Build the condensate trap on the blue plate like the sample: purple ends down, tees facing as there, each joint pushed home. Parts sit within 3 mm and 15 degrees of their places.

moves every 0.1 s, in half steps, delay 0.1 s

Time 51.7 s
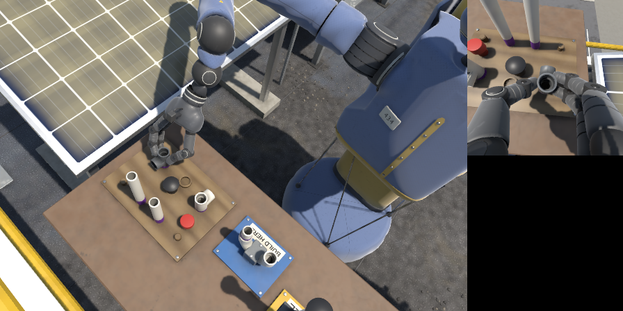C561 R472720371458577452424499565024t500477675i515523677m485524678e504662519

R514442488500512500500
R526440476501520498500e484442444
R537446461503528499500e481412419
R541454454503532499500e485396396
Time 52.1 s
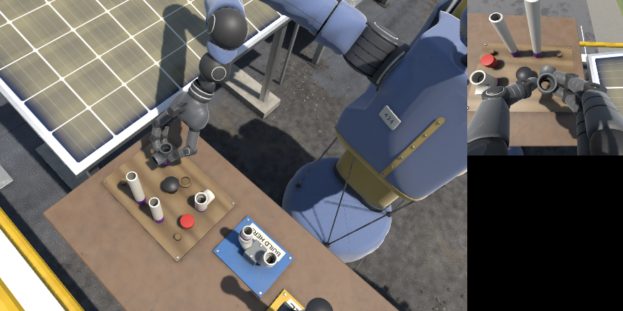C561 R475709368454578457432500573024t500477675i515523677m485524678e502654512

R544462454503534499500e490396387
R542468457503534499500e500396386
R538474460503534499500e518382390
R537476461503534499500e535374393
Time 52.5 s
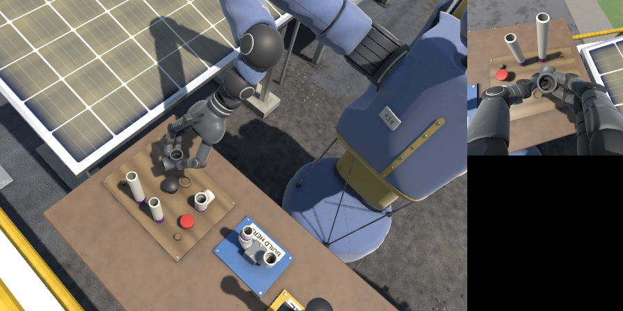C561 R483702359445579471453499588024t500477675i515523677m485524678e500630488

R537476461503534499500e543380391
R536478463503534499500e549392390
R536480463503534499500e555402391
R537480461501534498500e561414389
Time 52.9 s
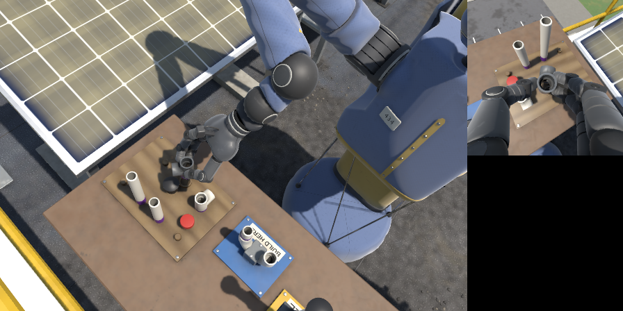C561 R490697351440579487477498597024t500477675i515523677m485524678e510603463

R538480460501536498500e565424390
R538480460501536498500e570430390
R536480459501536498500e582432393
R538478460501536498500e593434394
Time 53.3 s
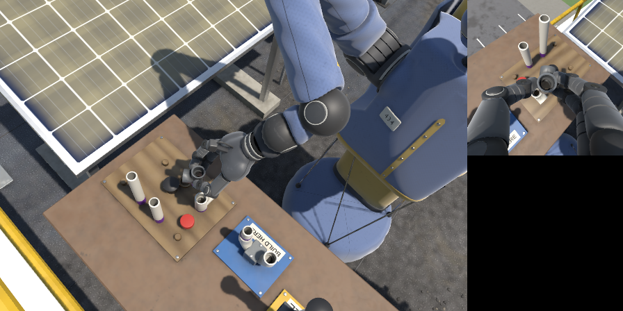C561 R498694343440580504504498600024t500477675i515523677m485524678e525585438

R538478460501536498500e599442398
R538478460501536498500e601450400
R537480457501536498500e602462402
R539478453499536497500e602470402
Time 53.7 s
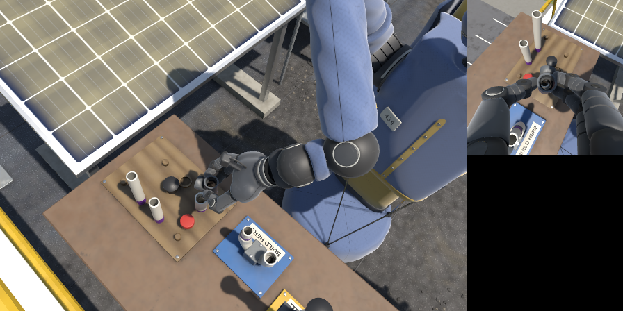C561 R506689334444580521532497595024t500477675i515523677m485524678e547571415

R542478453499536497500e587486407
R544478454499534497500e580496412
R541484454501530498500e569506418
R540486456501526498500e554514425
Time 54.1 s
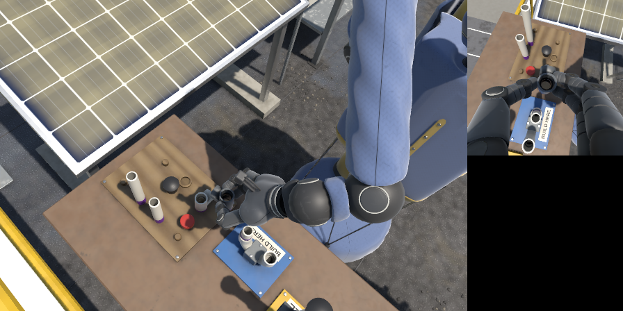C561 R514685324454581535556497583024t500477675i515523677m485524678e568567395

R537492461501522498500e550514434
R531498467500518500500m500472488e547512444
R522506478500512500500e523514460
R512510488500506500500e503514476
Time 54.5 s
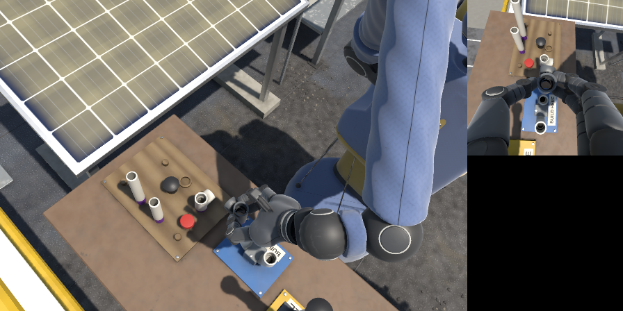C561 R522685316460582542568496573024t500477675i515523677m485524678e581569381

hold
hold
R503498502
R504498500
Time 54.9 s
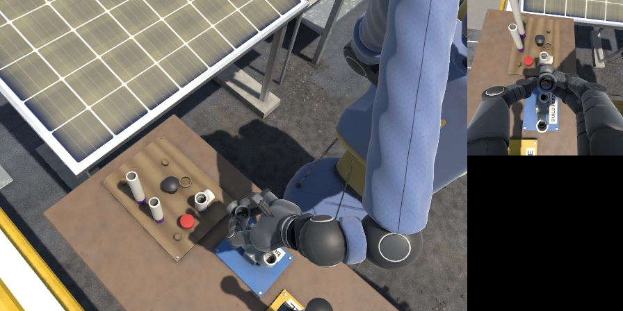C561 R522686315461582543570496572024t500477675i515523677m485524678e581570378

hold
hold
R510502494499496502500
R520506486499492502500
R525510482501490503500
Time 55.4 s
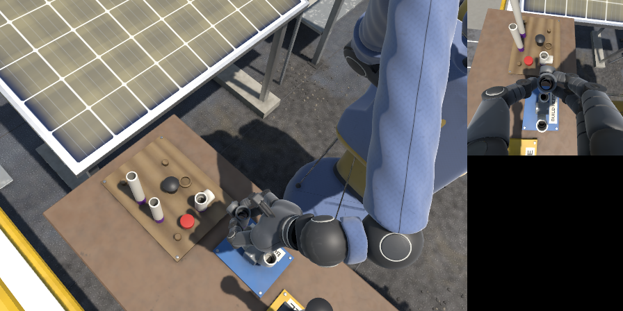C561 R523687315460582542569496573024t500477675i515523677m485524678e581570379

R524512484501490503500
R519510488499492502500
R511508493499494502500
R505510499
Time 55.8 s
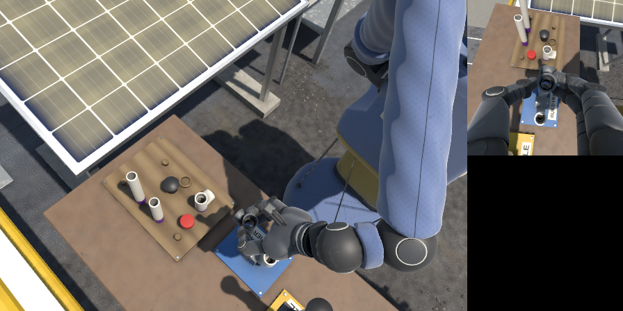C561 R527689311456581539563497577024t500477675i515523677m485524678e583570377

R504512500
R503514499
R503518499
R503522499
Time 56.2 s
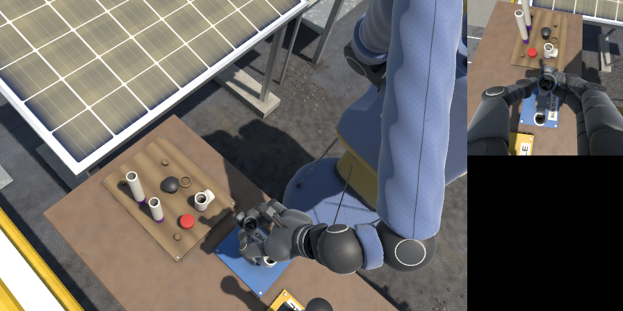C561 R527693311455581538563498578024t500477675i515523677m485524678e581571376

R503524499
R503524499e489512487
R503530499t500532485m500471488e488514486
R503530499t500533484m500473489e487516487
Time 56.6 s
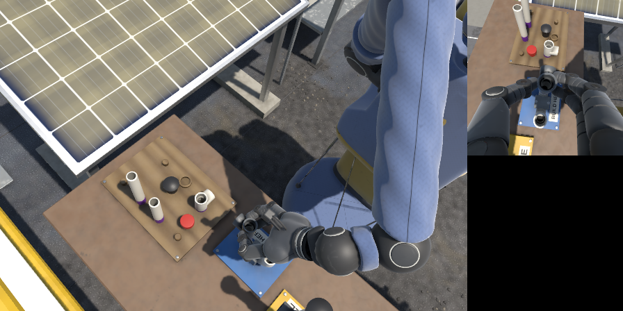C561 R527696311455581538563498578023t500477675i515523677m485524677e580572375

hold
R503528499
R503528499
hold
hold
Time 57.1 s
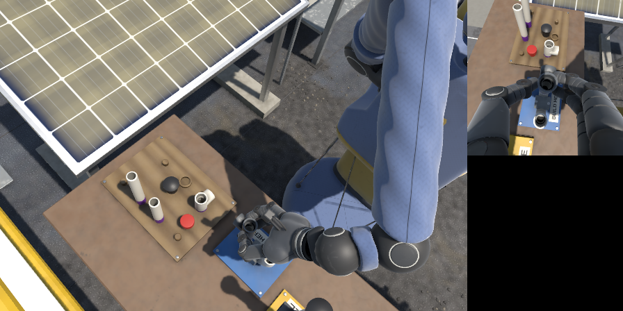C561 R527697311455580538563498578023t500478675i515523677m485525677e580573374

R503514499
R503502499
R503496499
R503494499
R504492500
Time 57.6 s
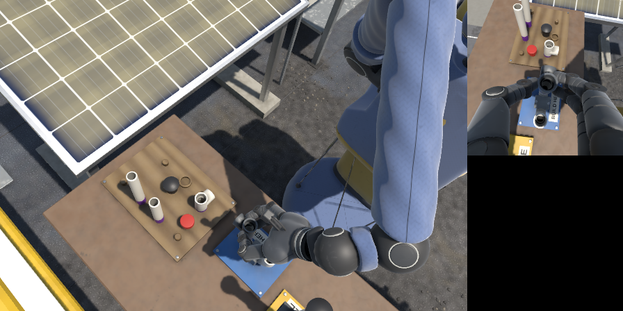C561 R527696311455581538562497578023t500478675i515523678m485525677e580573375

hold
hold
R503496499t500525489i500479492m500478493
Rt500509497i500493498m500492498
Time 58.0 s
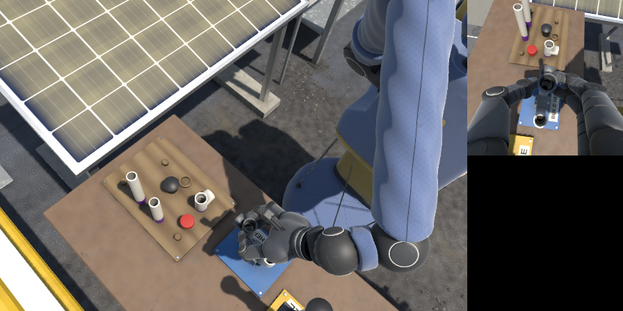C561 R527696311455581538562498578023t500478675i515523678m485525677e580572376

Rt500499500i500501500m500501500
R504496498t500498500i500502500m500502500
R506488497t500497500i500503500m500503500
R509478496t500497500i500503500m500503500
R510464494t500486500i500513499m500512500
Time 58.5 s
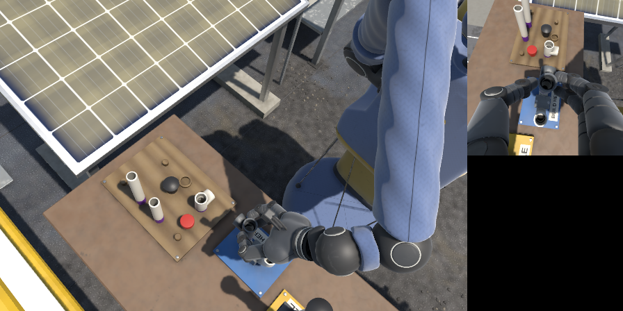C561 R527694311455581538563498578030t500475675i515527679m485528678e580572376

R508454495502498501500t500482501i500520499m500515500
R488452505502490504500t500484501i500516499e529482510
R465456516505480508500i500507500
R447468527506474510500
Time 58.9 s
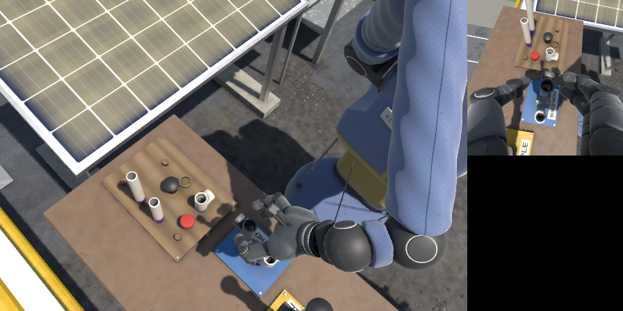C561 R526685311452579537558498581063t500458676i515544678m485542678e586569378

R442484531506470510500
R442490531505468512500t500499500e478484545
R446492528504466514500e450490554
R449496528502466513500e445492558
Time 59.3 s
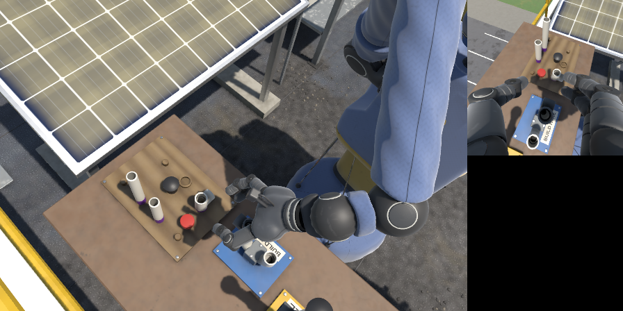C561 R512682317438574527538498592065t500456676i515544678m485543678e585564387

R449498531503466511500e436496565
R450500529501466510500e422502573
R449502528499466509500e407510582
R446506528498466508500e401520588
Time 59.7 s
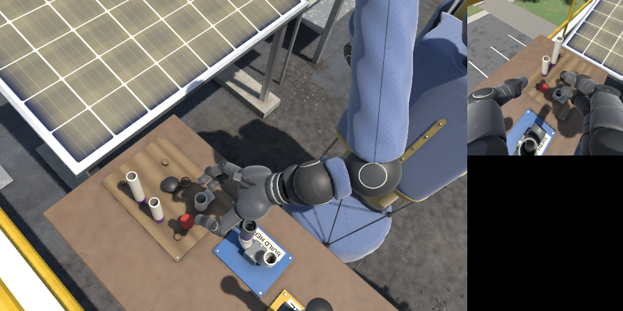C561 R500682323428569511513499599066t500455676i515544678m485543678e571562402

R446510528499468506500e412520590
R448514525499470506500e407532587
R453516521500472504500e401544585
R458526517498478503500e405552574
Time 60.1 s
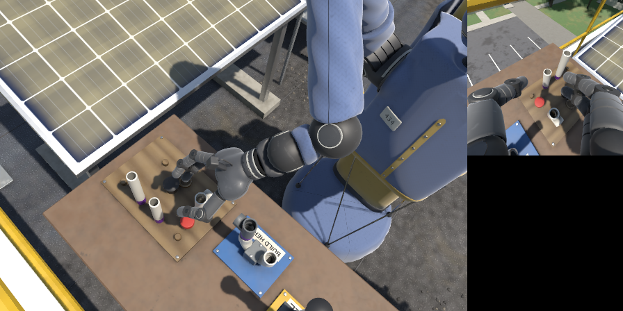C561 R488685328425565493489499599066t500455676i515544678m485543678e551567422

R465532512498482503500e411558561
R478530506499486502500e424554541
R489522503499492502500e445542526
R497512501499496502500e467526513
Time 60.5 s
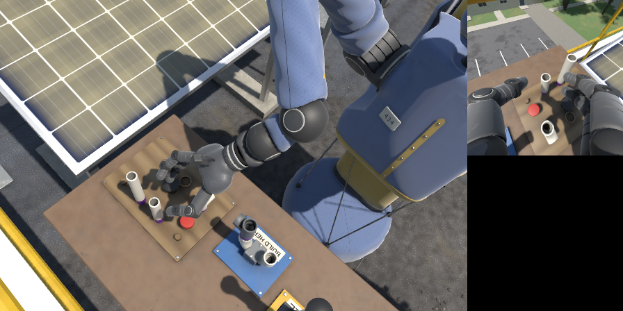C561 R480692330426565483477500597066t500455676i515544678m485543678e533578435

hold
hold
hold
R489516498500492500500t500502500i500498500m500498500
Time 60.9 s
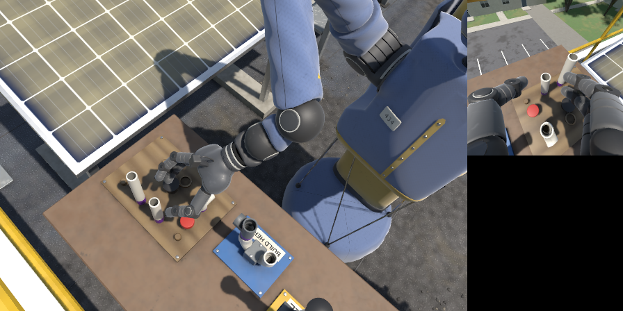C561 R480693330426564482476500597066t500455676i515544678m485543678e529581436

R476538497500484500500t500511500i500489500m500489500e438556538
R469550498500486500500t500512500i500488500m500488500e424576534
R470552496t500512500i500488500m500488500e438568514
R479544492t500512500i500488500m500488500e449560504
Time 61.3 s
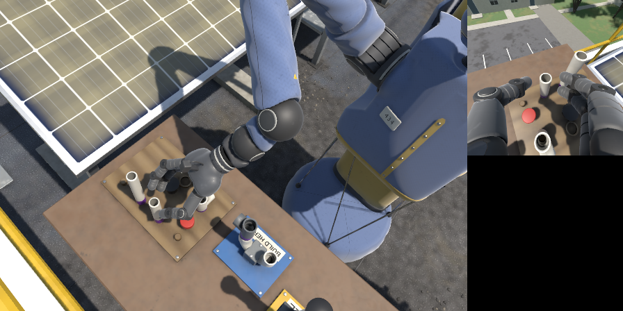C561 R474702330428565476468500595047t500465677i515535678m485534678e520590441

R489528491499498502500t500512500i500488500m500488500e453558505
R495514497t500512500i500488500m500488500e467540508
Rt500511500i500488500m500488500
Rt500503499i500498499m500498499
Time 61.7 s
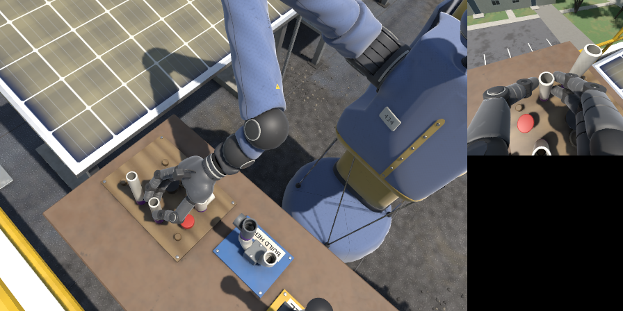C561 R471708329428564475467500594021t500478677i515521678m485522678e511600442

Rt500515493i500490495m500489495
Rt500528485i500481490m500479490
Rt500533481i500475489m500474488
Rt500531483i500477490
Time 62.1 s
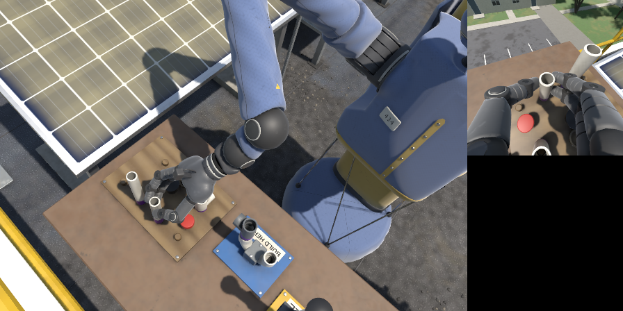C561 R471708329428564475467500594017t500480676i515519677m485521677e511600442

Rt500529486i500478491m500474490
R503494499t500531484i500475490m500471488
R503484499
R504470498
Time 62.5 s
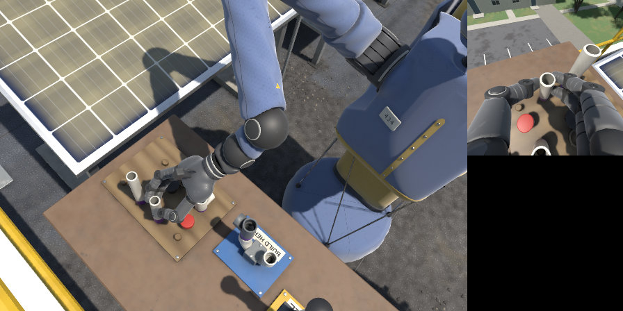C561 R471707329428564475467500594017t500481675i515519677m485521677e511600442

R508456495i500475489
R514446492500498500500
R532444482501496498500t500529485i500478490m500473488
R550446471501496498500t500524489i500482493m500477491e525468485
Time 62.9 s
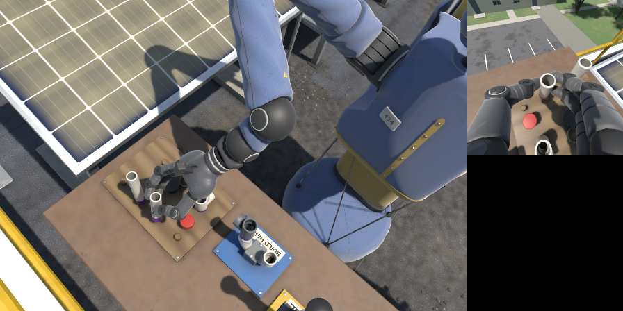C561 R473698327428565474466500594016t500481675i515518677m485521678e514597444

R567452458503494499500t500521491i500484494m500479492e530464469
R578458451503492499500e531470463
R583464447503490499500e531474460
R583470447501488498500e529476459
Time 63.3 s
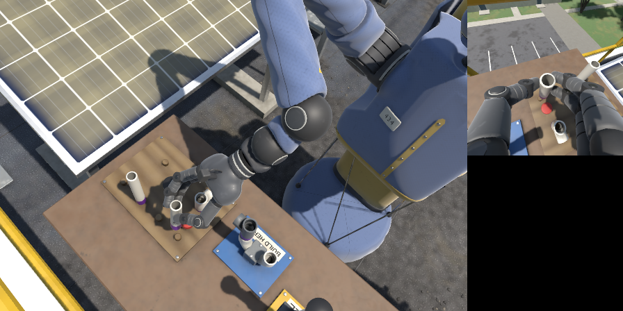C561 R488688318430566472461499592017t500481675i515519677m485521678e521589438

R584472448502488497500
R584472448504490498500t500524489i500483493m500478491
R585472446504490498500t500522490i500484494m500479492
R585476446504488498500e532480458
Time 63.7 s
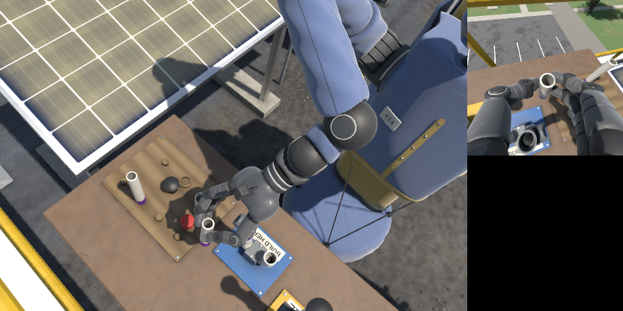C561 R506683306434567468454498589017t500481675i515519677m485521678e529583428

R586478453502488497500e534480462
R588480461501490498500e537478464
R584486475501492498500t500524489i500483493m500477491e557464474
R576494489501494498500t500522490i500484494m500479492e560460485
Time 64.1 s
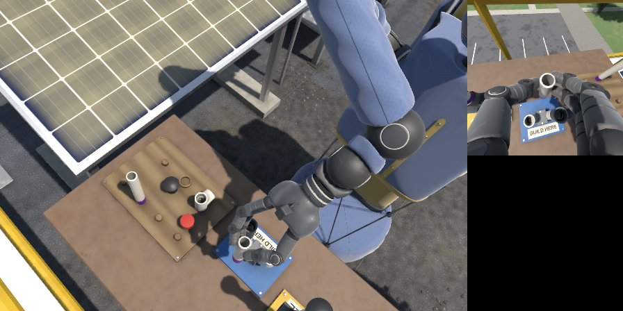C561 R524679296437569464447497585017t500481675i515519677m485521678e538577418

R560502508503494499500t500525488i500481492m500476490e533478496
R542508520e506494506
R523510523501498498500e496500511
R515506518t500522490i500484494m500479492e494500510
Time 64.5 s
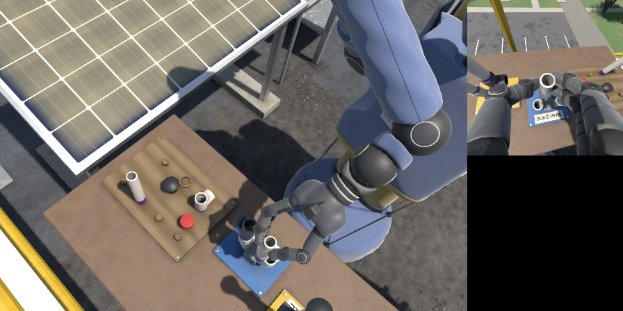C561 R536680298439570462444496583017t500481675i515518677m485521677e547571417

R510502511e494502506
R505498503500500500500e494502503
R503498499e495504501
Re495504501
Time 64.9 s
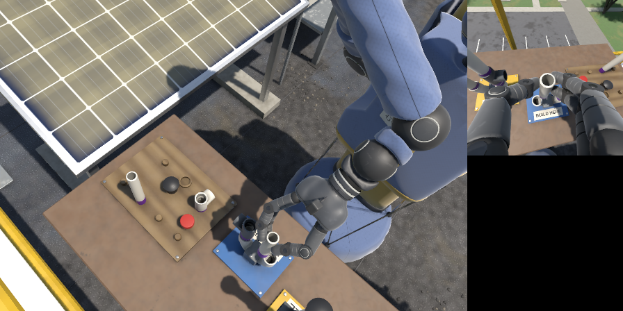C561 R537681300439570462444496583017t500481675i515519677m485521678e547570418

hold
hold
R514504496
R523510493
R526514492501500498500
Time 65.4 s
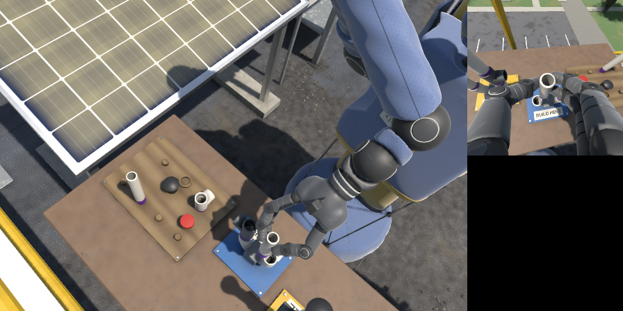C561 R538681300439570462444496583017t500481675i515519677m485521678e547570417

R523514493
R516512496
R511512497
R508512498
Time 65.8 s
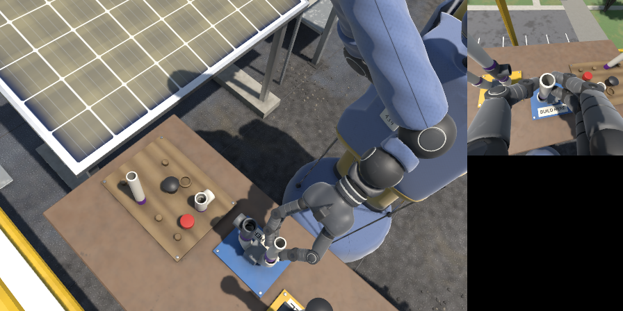C561 R542685299440571463444496583017t500481675i515519677m485521678e549571413

R505512499
R503516499
R502520501
R503524499e495508485
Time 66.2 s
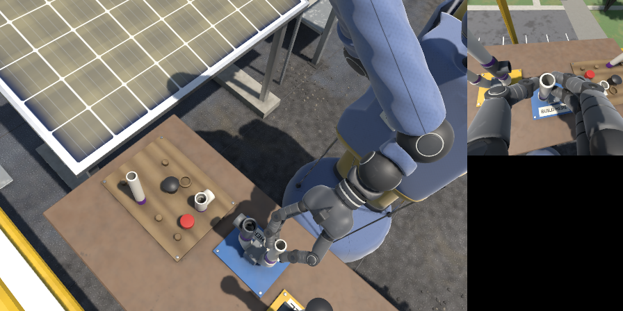C561 R542688298440571462444496583017t500481675i515519677m485521678e548572410

R503524499
R504524500
R502530501t500525489i500481493m500475490
R500530500t500529485i500478490
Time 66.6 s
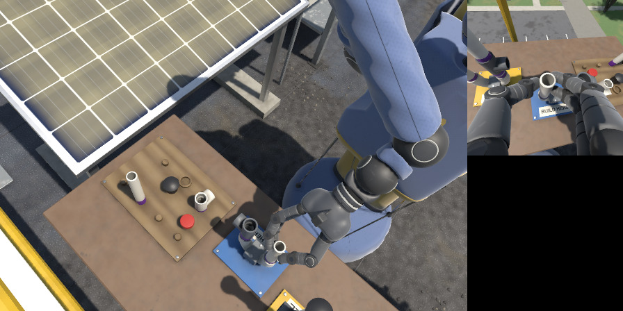C561 R543692298440570462444497583016t500481675i515519677m485522677e548573408

Rt500531483i500475489m500472489
hold
R500526500
Rt500530484
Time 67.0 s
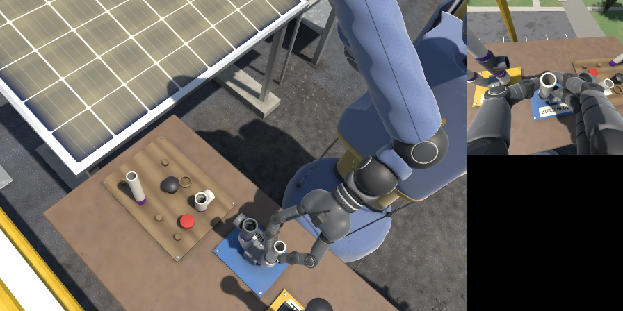C561 R543693298439570462444496583015t500482674i515519677m485522677e548573407

hold
R500524500
R500512500
R499500502
R499496502
R503494502
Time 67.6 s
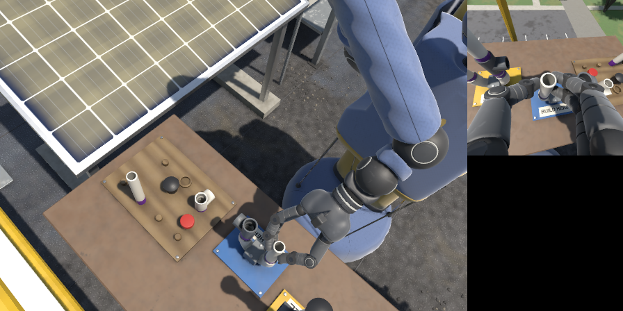C561 R542692298440571463444496583016t500482674i515519677m485522677e547573408

R503494502
Rt500529486i500477490m500473490
Rt500529485m500473489
Rt500531484i500476489m500472489
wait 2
Rt500516493i500487495m500485495
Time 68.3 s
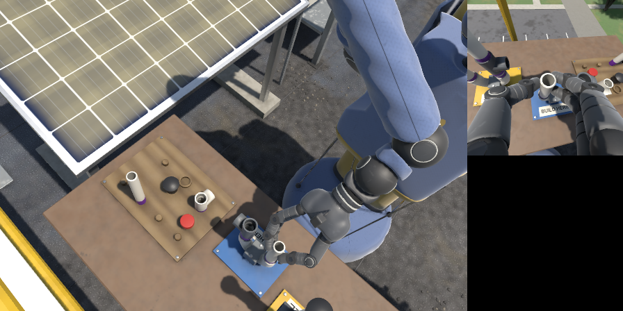C561 R543692298440571463444497583016t500482675i515519677m485522678e547573408

R502496501t500499500i500499500m500499500
Rt500499500i500501500m500501500
Rt500498500i500503500m500503500
R506490501t500498500i500504500m500504500
R511478504t500492500i500510500m500508500
R517464507t500481500i500517500m500516500e513484522
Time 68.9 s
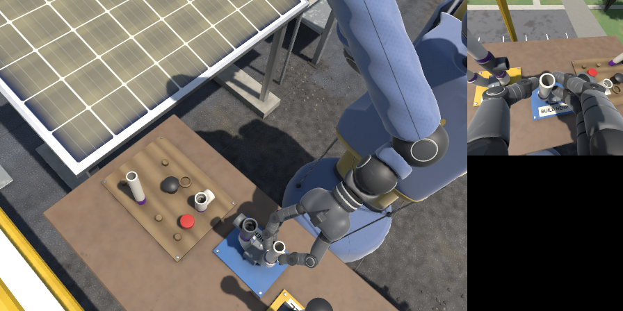C561 R543691299440571463444497583023t500478675i515521678m485525678e547573409

R518454513t500475501i500523500m500522500e514480531
R515446523499494502500m500516500e503482553
R502444536499490502500e486488578
R476462556499486502500i500505500m500503500e458506603
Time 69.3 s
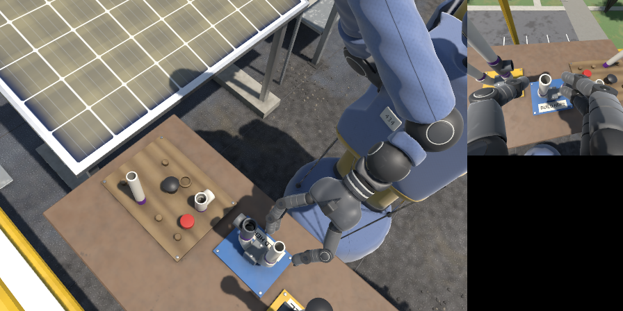C561 R545682302440570461443497582066t500455676i515542678m485544678e551568417

R452484565496480502500e432526623
R442506563496478502500m500501500e432534627
R440518558497478501500e429548623
R446522552499478502500e420568620
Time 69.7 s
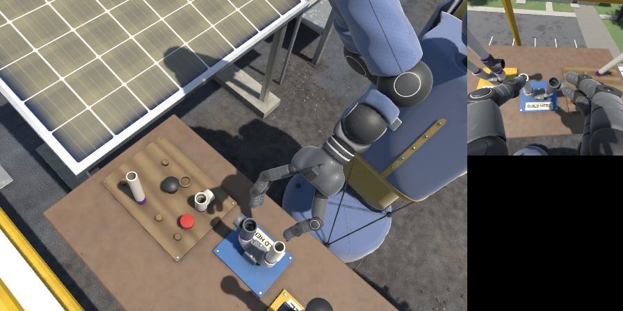C561 R536678314445568452432497573073t500452676i515547678m485547678e540572442

R448524548501476498500e417582621
R447524546502476497500e423592622
R445524546505476496500e431598620
R441528549509476493500e442602617
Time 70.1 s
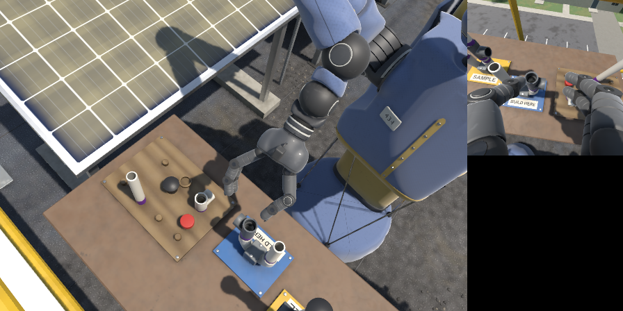C561 R524683325455569443420498560073t500452676i515547678m485547678e523588468

R438530549511474493500e452600609
R437538548514474492500e463594594
R439544545517474491500e472580572
R445550537517478491500e477562547
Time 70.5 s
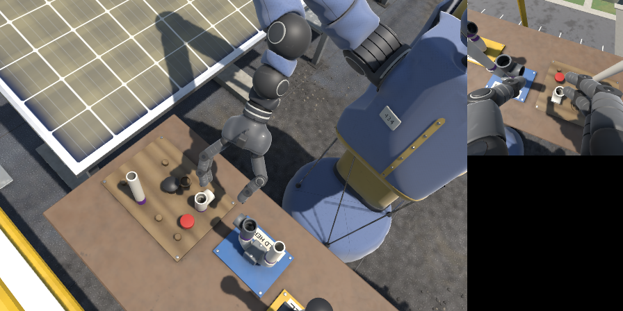C561 R510691336471576442410498543073t500452676i515547678m485547678e513608490

R457550526513484494500e481546524
R473548514511488497500e480538507
R484542507508490498500e479536497
R493532500505494499500e483526493
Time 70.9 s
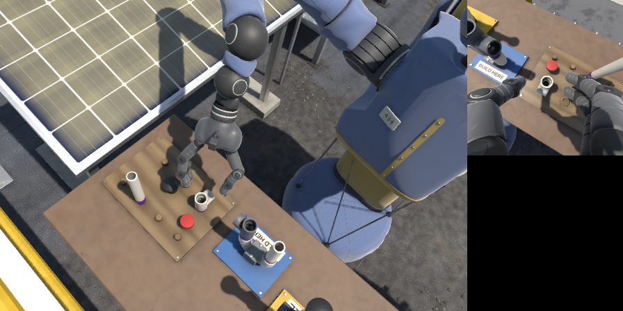C561 R501703343483583447405499530073t500452676i515547678m485547678e509618496

R499520497503498499500e490516494
R502508497
R503498499502500501500
hold
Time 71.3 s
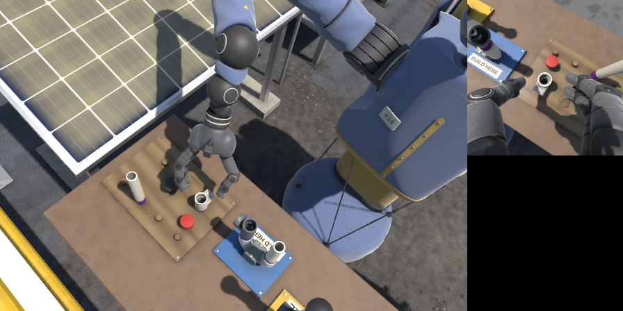C561 R499709342485584448404500527073t500452676i515547678m485547678e507621494

R503496499500500500500
R504504498t500507500i500493500m500493500
R504520493t500512500i500488500m500488500
R503534488t500512500i500488500m500488500
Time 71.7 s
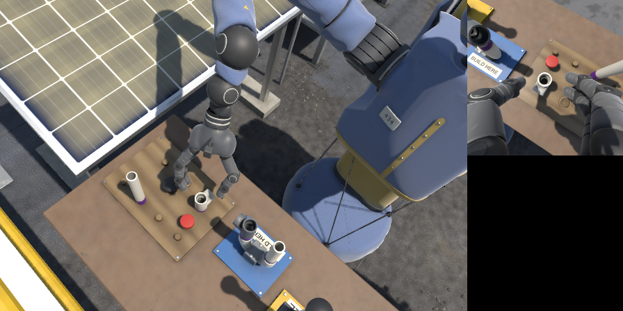C561 R499709342485585449404500527071t500452676i515546678m485546678e507621494

R501542487501502498500t500512500i500488500m500488500
R501540487t500512500i500488500m500488500
R501532491t500512500i500488500m500488500
R500520493t500512500i500488500m500488500e493510496
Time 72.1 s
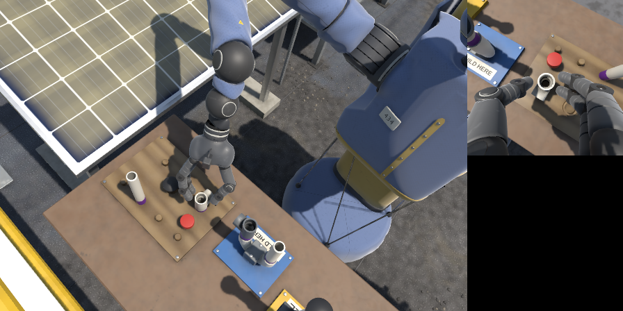C561 R499718340486585449404500528041t500468677i515531678m485531678e503624489

R502508497t500511500i500488500m500488500
Rt500509497i500493498m500493498
Rt500522490i500484493m500483493
Rt500534481i500475487m500474487
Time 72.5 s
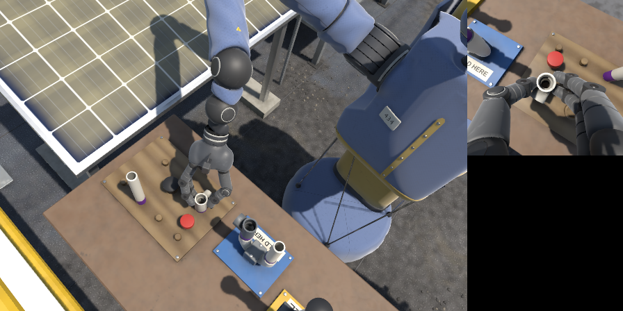C561 R499721339486585449404500528026t500475678i515524679m485524679e503624488

Ri500475488
Rt500534483i500472488m500471488
hold
Rt500532484
